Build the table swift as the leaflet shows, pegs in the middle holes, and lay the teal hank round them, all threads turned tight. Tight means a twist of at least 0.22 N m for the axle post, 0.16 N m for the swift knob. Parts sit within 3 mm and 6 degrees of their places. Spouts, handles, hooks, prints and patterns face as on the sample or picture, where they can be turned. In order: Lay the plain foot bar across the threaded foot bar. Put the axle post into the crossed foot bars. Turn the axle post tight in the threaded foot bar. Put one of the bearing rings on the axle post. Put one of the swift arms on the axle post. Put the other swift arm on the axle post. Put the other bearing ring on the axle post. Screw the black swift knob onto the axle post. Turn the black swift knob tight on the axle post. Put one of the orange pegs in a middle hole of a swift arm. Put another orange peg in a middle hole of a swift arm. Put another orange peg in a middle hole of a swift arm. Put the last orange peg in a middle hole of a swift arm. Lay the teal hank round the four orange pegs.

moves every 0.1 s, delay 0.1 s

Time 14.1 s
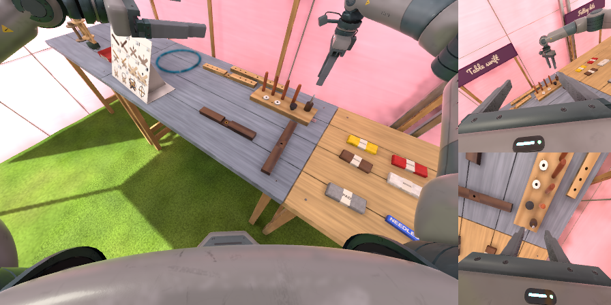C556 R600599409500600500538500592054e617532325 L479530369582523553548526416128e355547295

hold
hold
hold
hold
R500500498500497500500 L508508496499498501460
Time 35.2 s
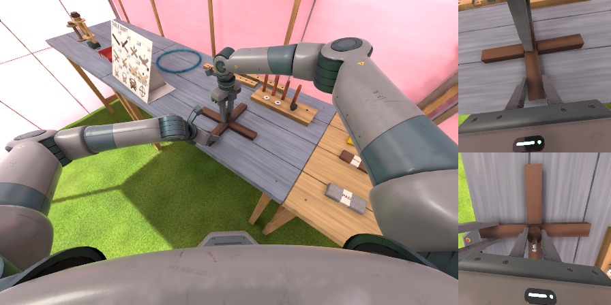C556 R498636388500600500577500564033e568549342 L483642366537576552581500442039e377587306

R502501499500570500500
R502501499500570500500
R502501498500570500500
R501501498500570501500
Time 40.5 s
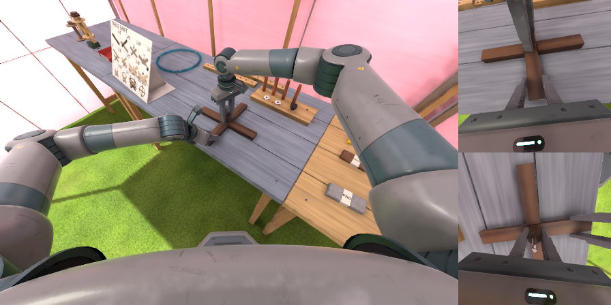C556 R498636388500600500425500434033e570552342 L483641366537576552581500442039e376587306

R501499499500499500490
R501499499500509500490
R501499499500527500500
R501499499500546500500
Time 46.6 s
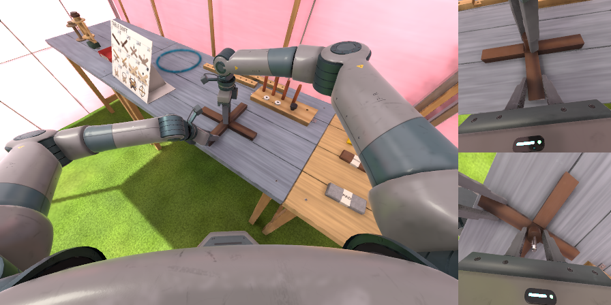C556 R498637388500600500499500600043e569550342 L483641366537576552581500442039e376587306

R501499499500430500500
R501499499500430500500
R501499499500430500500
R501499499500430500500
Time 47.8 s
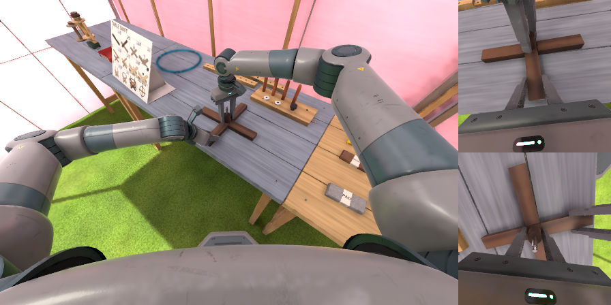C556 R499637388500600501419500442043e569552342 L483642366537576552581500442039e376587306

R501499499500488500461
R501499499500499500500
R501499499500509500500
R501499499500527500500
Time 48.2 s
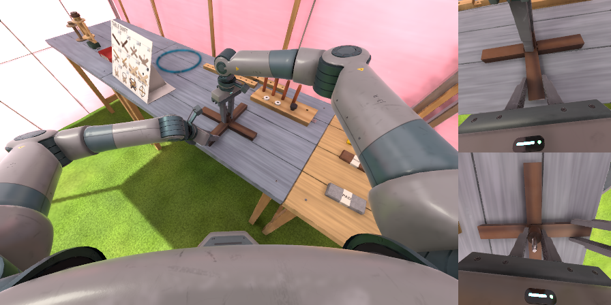C556 R499637388500600500427500431033e570553342 L483642366537576552581500442039e377587306

R501499499500546500500
R501500499500561500500
R501500499500567500500
R501500499500569500500e497499500
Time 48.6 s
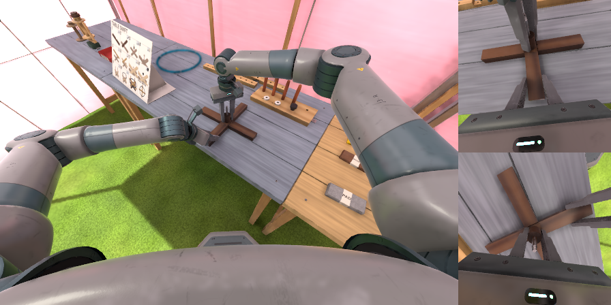C556 R498637388500600500402500482033e569553342 L483642366537576552581500442039e377587306

R501500499500570500500
R501500499500570501500
R501500499500570501500
R501500499500570501500
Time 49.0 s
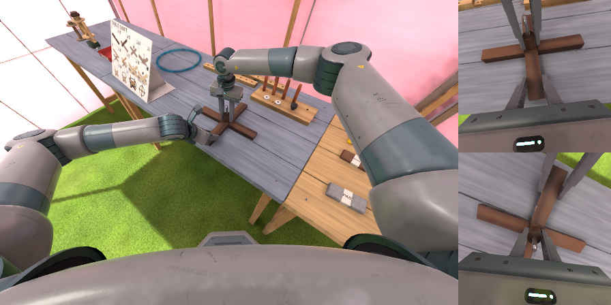C556 R498636388500600500417500556033e569551342 L483641366537576552581500442039e377587306

R501500499500570501500
R501500500500570501500e498499500
R501500500500570501500
R501500500500570501500
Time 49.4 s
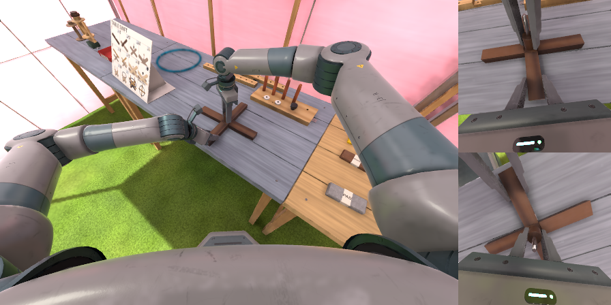C556 R498637388500600500481500598033e568551342 L483641366537576552581500442039e377587306

R501500500501570501500
R501500500501570501500
R501500500501570501500
R501500500501570501500
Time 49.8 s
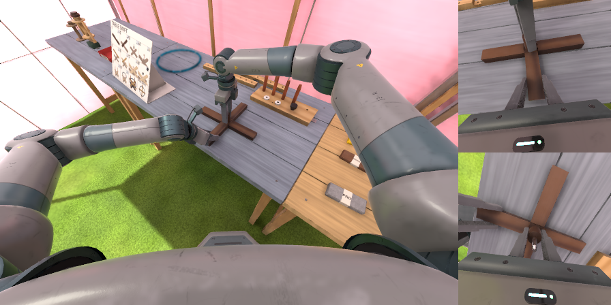C556 R498637388500600500555500583033e568550342 L483641366537576552581500442039e377587306

R502500500501570501500e498497501
R502500499501570500500
R502500499501570500500
R502500499501570500500
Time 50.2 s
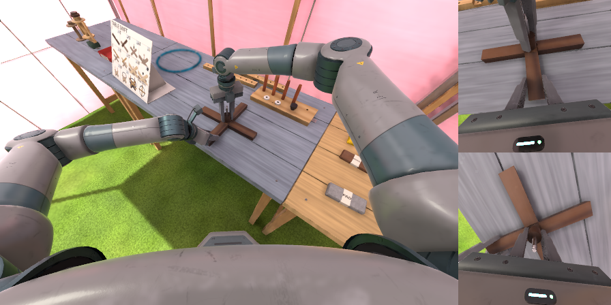C556 R498637388500600500598500520033e568548342 L483641366537576552581500442039e377587306

R502500499501570500500
R502500499500570500500
R502500499500570500500
R502500499500570500500
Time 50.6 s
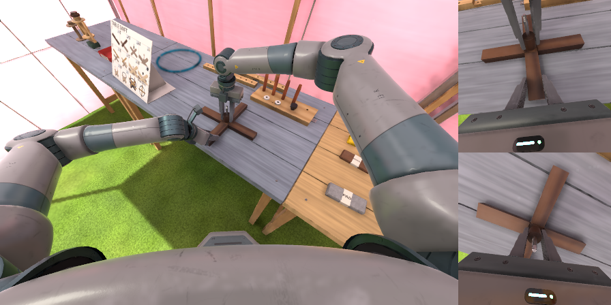C556 R499637388500600500584500445033e568548342 L483641366537576552581500442039e377587306

R501500499500570500500
R501500499500570500500
R501500499500568500500e495494500
R501500499500558500500
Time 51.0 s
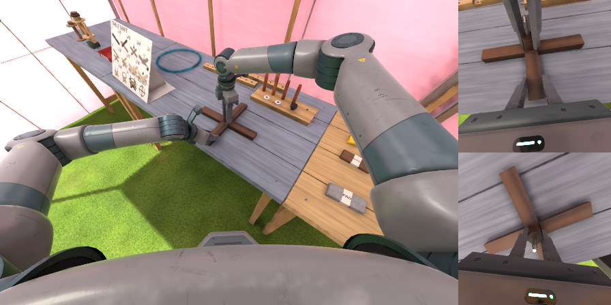C556 R499637388500600500522500402033e568546342 L483641366537576552581500442039e376587306

R501500499500545500500
R501500499500528500500
hold
hold
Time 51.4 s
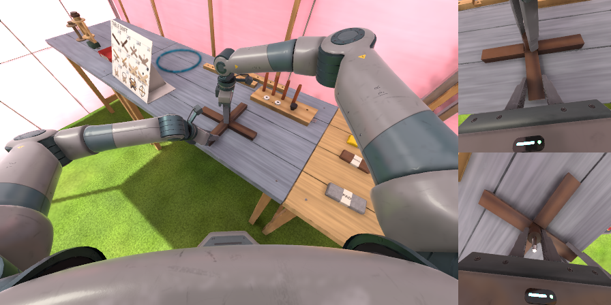C556 R499637388500600500482500402033e567545342 L483641366537577552581500442039e377587306

hold
hold
R501499499500500500500
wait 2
R501499499500499500510
R501499499500498500500
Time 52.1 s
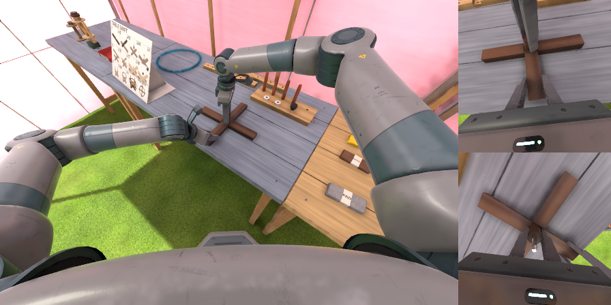C556 R499637388500600500480500402033e567545342 L483641366537576552581500442039e376587306

R501499499500495500500
R501499499500490500500
R501499499500473500500
R501499499500454500500
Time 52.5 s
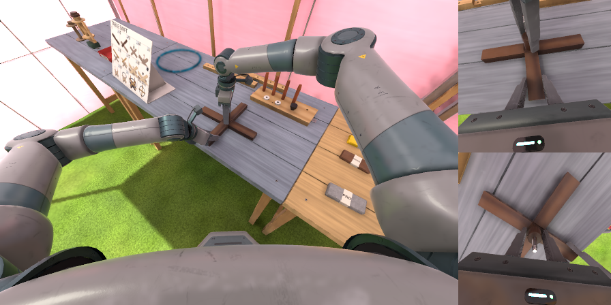C556 R499637388500600500485500401043e567545342 L483641366537577552581500442039e376587306

R501499499501439500500
R500499499501433500500
R501499499501431500500
R501499499500430500500
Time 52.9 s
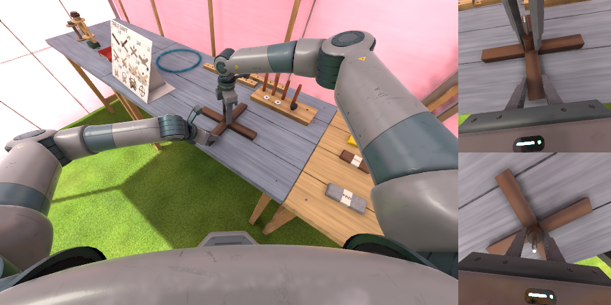C556 R499637388500600500550500413043e568547342 L483641366537576552581500442039e376587306

R501499499500430500500
R500499499500430500500
R500499499500430500500
R500499499501430500500
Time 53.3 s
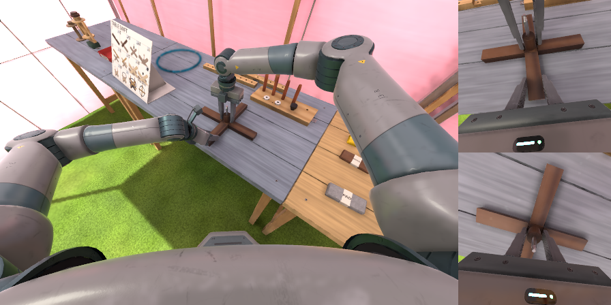C556 R499637388500600500596500473043e568548342 L483641366537576552581500442039e376587306

R500499499501430500500
R500499499500430500500
R501499499500430500500
R500499499500430500500
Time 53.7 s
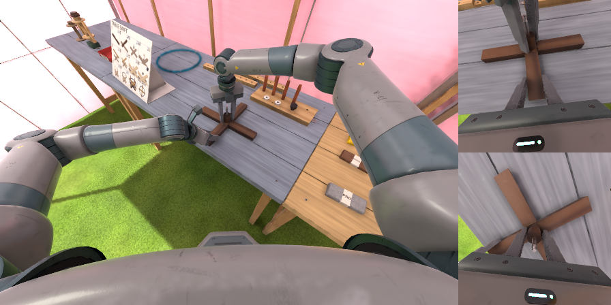C556 R499637388500600500592500540043e569549342 L483641366537576552581500442039e376587306

R501499499500430500500
R500499499500430500500e499502499
R501499499500430500500
R501499499500430500500
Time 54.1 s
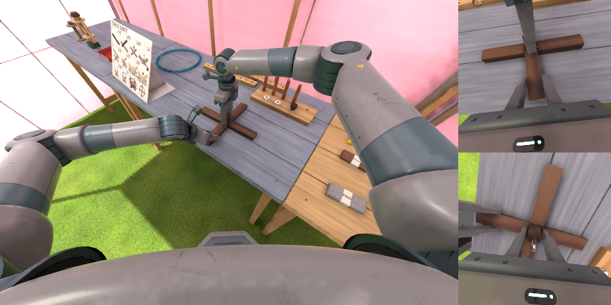C556 R498637388500600500528500596043e569550342 L483641366537576552581500442039e376587306

R501499498500430500500
R501499498500430500500
R501499498501430500500
R501499499501430500500
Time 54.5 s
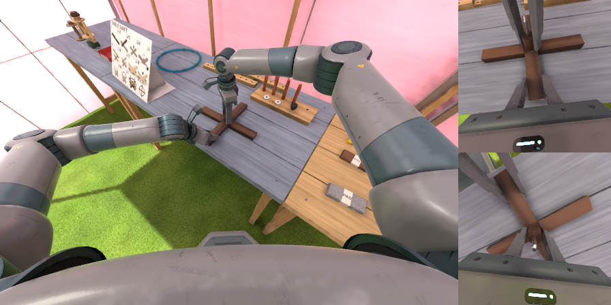C556 R499637388500600500461500592043e569551342 L483641366537576552581500442039e376587306

R501499499500430500500
R501499499500430500500
R500499499500430500500
R501499499500430500500e497501500
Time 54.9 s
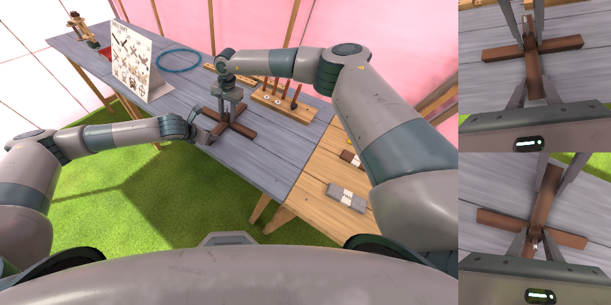C556 R499637388500600500407500537043e569552342 L483641366537576552581500442039e376587306

R501499499500430500500
R501499499500432500500
R501499499501442500500
R501499499501456500460
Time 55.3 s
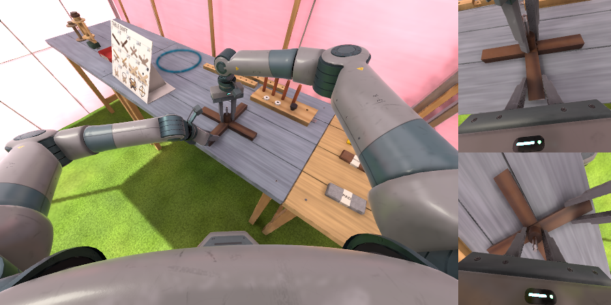C556 R499637388500600500411500454043e569553342 L483641366537576552581500442039e376587306

R501499499501473500460
R501499498500488500460
R501499499500499500490
R501499499500509500490
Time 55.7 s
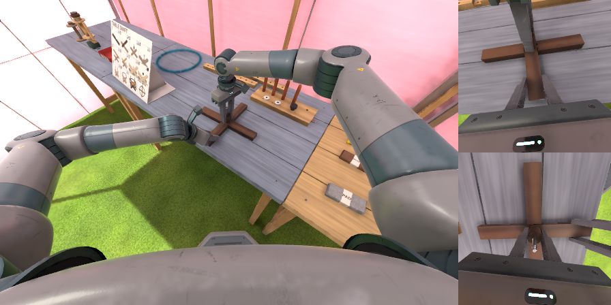C556 R499637388500600500429500429033e570553342 L483641366537576552581500442039e377587306

R501500499500527500490
R501500499500547500500
R501500499500561500500
R501500499500567500500
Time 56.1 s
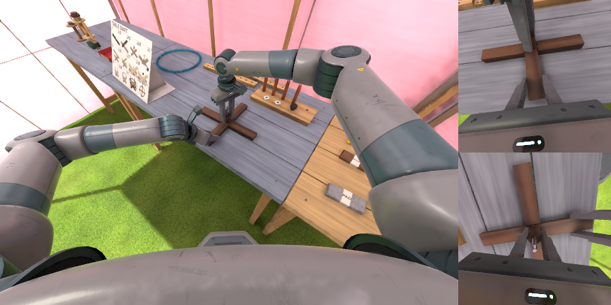C556 R499637388500600500415500448033e569553342 L483641366537576552581500442039e377587306

R501500499500569500500e497500500
R501500499500570501500
R501500499500570501500
R501500499500570501500
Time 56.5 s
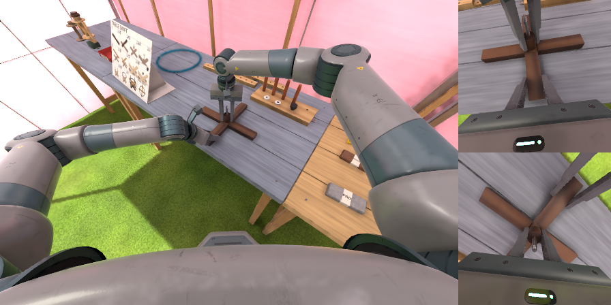C556 R499637388500600501405500530033e569551342 L483641366537576552581500442039e377587307

R501500499500570501500e498498500
R501500500500570501500
R501500500500570501500
R501500500500570501500
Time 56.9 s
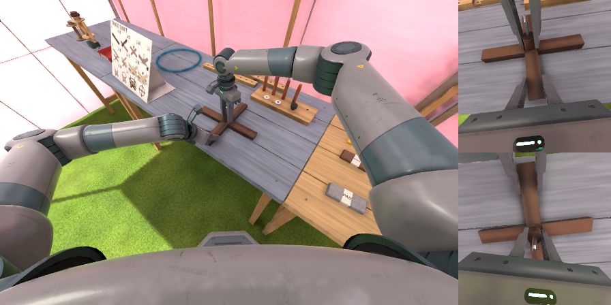C556 R498637388501600500453500588033e568551342 L483641366537577552581500442039e377587306

R501500500500570501500
R501500500501570501500
R501500500501570501500
R501500500501570501500
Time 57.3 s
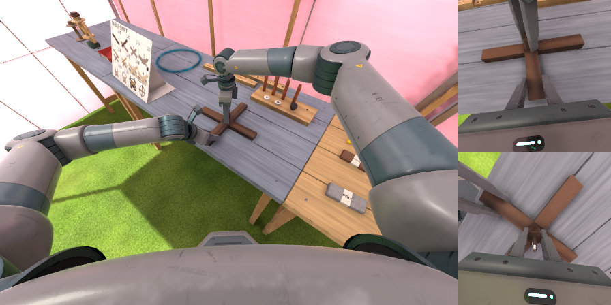C556 R498637388500600500529500596033e568550342 L483641366537577552581500442039e377587306

R501500500501570501500
R502500500501570501500e498498501
R502500500501570500500
R502500499501570500500
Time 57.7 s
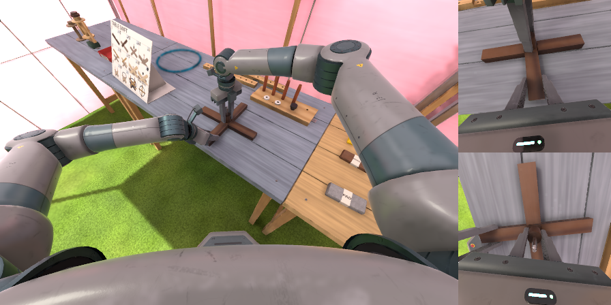C556 R498637388500600500588500548033e568549342 L483641366537577552581500442039e377587306

R502500499500570500500
R502500499500570500500
R502500499500570500500
R502500499500570500500
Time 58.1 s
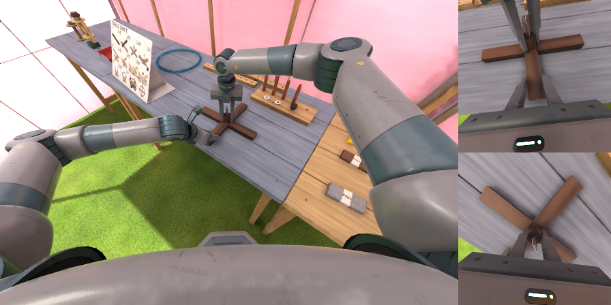C556 R499637388500600500596500472033e568549342 L483641366537577552581500442039e377587306

R501500499500570500500e497496501
R501500499500570500500
R501500499500570500500
R501500499500568500500
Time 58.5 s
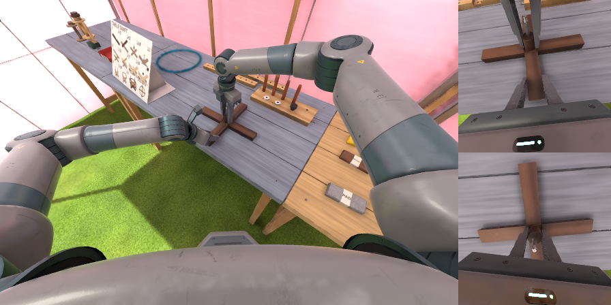C556 R499638388500600500549500413033e568547342 L483642366537576552581500442039e377587306

R501500499500558500500
R501500499500545500500
R501500499500528500500
hold
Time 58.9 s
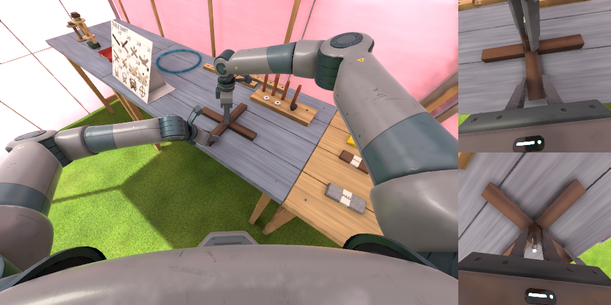C556 R499638388500600500489500401033e567547342 L483642366537576552581500442039e377587306

hold
hold
hold
hold
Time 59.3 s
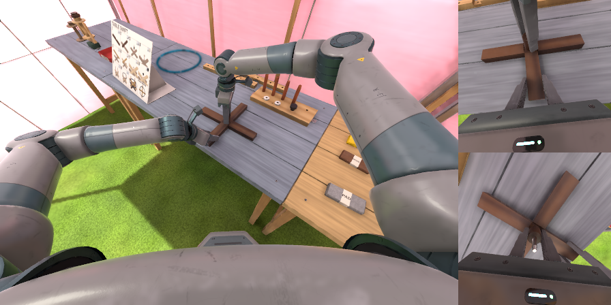C556 R499638388500600500481500402033e567546342 L483642366537577552581500442039e377587306

R501500499500499500510
R501500499500498500500
R501499499500495500500
R501498499500490500500
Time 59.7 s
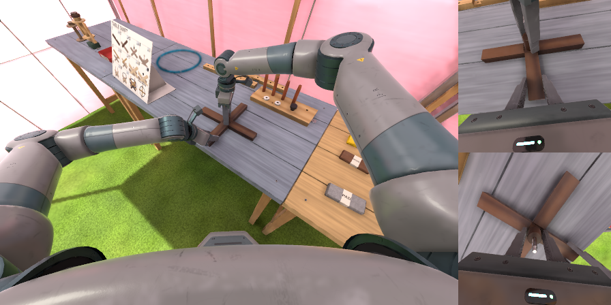C556 R499638388500600500482500402043e567547342 L483642366537577552581500442039e376587306

R501498499500472500500
R501499499501454500500
R501499499501439500500
R501499499500433500500
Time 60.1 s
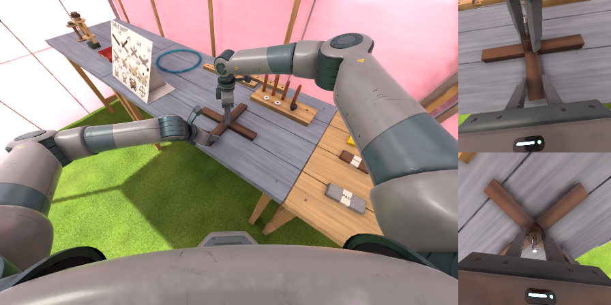C556 R499638388500600500515500401043e568547342 L483642366537577552581500442039e377587306

R500499499500431500500
R500499499500430500500
R500499499501430500500
R501499500501430500500
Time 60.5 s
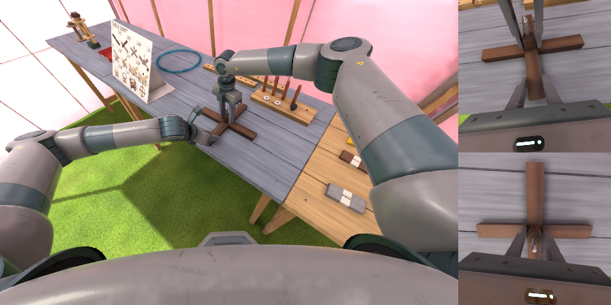C556 R499638388500600500585500447043e568549342 L483642366537577552581500442039e377587306

R501499499500430500500
R500499499500430500500
R500499499500430500500
R500499499500430500500
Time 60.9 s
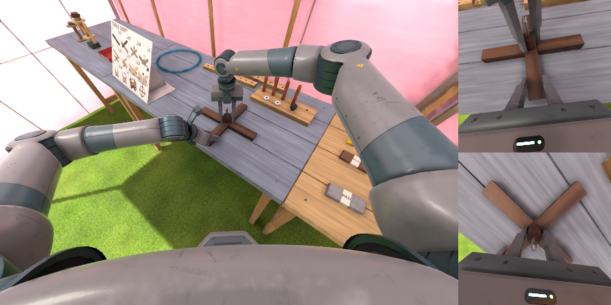C556 R499638388500600500598500522043e568551342 L483642366537577552581500442039e376587306

R501499499500430500500e498503500
R501499499500430500500
R500499499500430500500
R500498499500430500500
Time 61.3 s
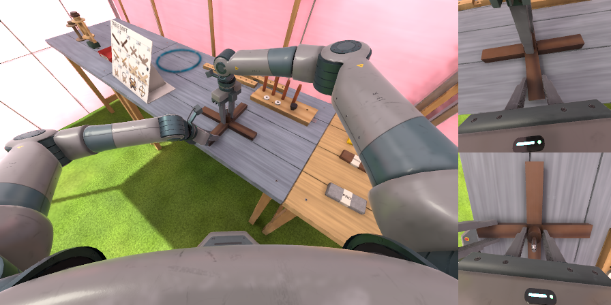C556 R499637388500600500554500584043e568550342 L483641366537576552581500442039e376587306

R500499499500430500500
R501499498500430500500
R501499498500431500500
R501499498500431500500
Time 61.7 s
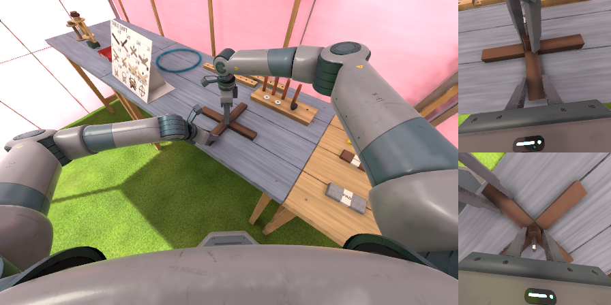C556 R498637388500600500479500598043e569551342 L483641366537576552581500442039e376587306

R501499499500430500500
R501499499500430500500e500501499
R501499499500430500500
R501499499500430500500
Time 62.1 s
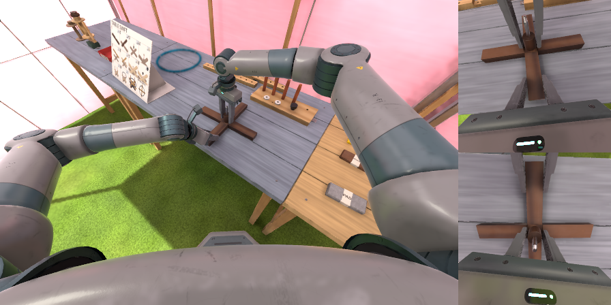C556 R499637388500600500416500555043e569551342 L483641366537576552581500442039e376587306

R501499499500430500500
R501499499500430500500
R501499499500430500500
R501499499500432500500
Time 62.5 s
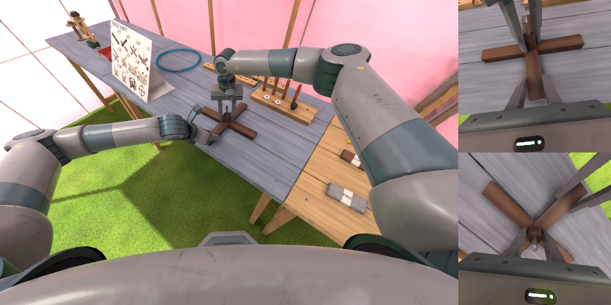C556 R499637388500600500402500480043e569552342 L483641366537576552581500442039e376587306

R501499499500442500500
R501499499500455500460
R501499499500473500460
R501499499501488500467
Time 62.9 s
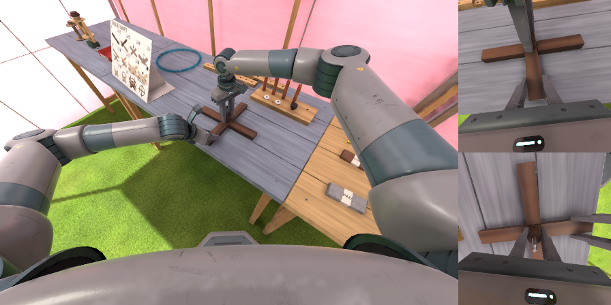C556 R499637388500600500428500431033e569553342 L483641366537576552581500442039e376587306

R501499499500499500500
R501499499500509500500
R501499499500528500500e497499500
R501499499500547500500
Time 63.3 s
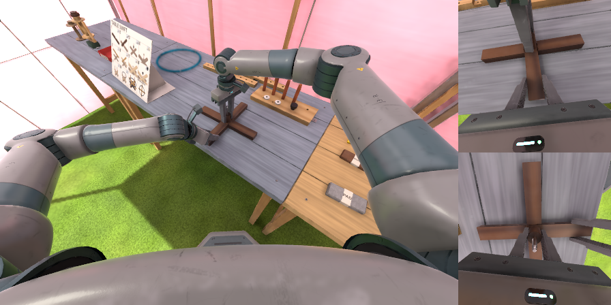C556 R498637388500600500423500436032e569553342 L483641366537576552581500442039e376587306

R501499499500561500500
R501499499500567500500
R501499499500569500500
R501499499500570500500
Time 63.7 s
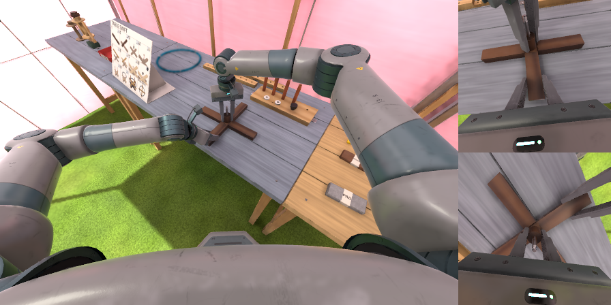C556 R499637388500600500400500501032e569552342 L483641366537576552581500442039e376587306

R501499499500571501500
R501499499500571501500e497498501
R501499499500571500500
R501499499500570500500
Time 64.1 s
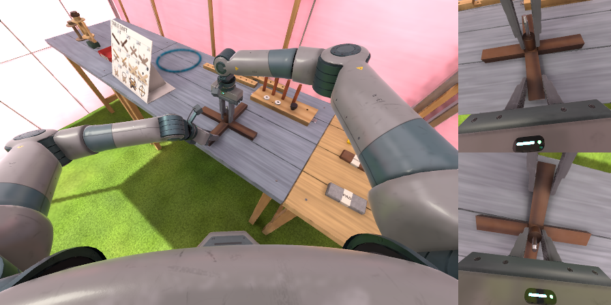C556 R499637388500600500430500572032e569551342 L483641366537576552581500442039e377587306

R500499499501570500500
R501499499500570500500
R501499500500571500500
R501499500500571501500
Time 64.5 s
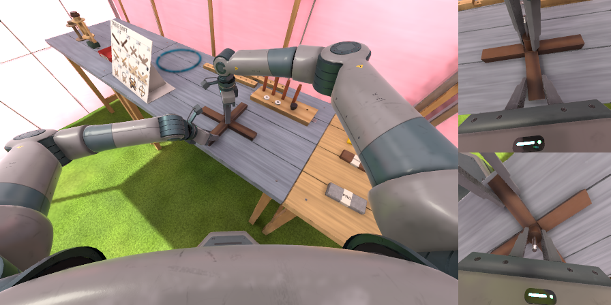C556 R498637388500600500491500600032e568551342 L483641366537576552581500442039e376587306

R501499500501571500500
R501499500501570500500
R502499500500570500500
R502499500500570500500e497495500
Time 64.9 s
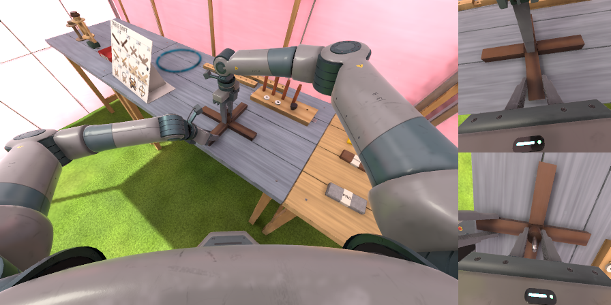C556 R498637388500600500571500570032e568550342 L483641366537576552581500442039e376587306

R502499500500571500500
R501499500501572500500
R501499499500572500500
R501499499500572500500
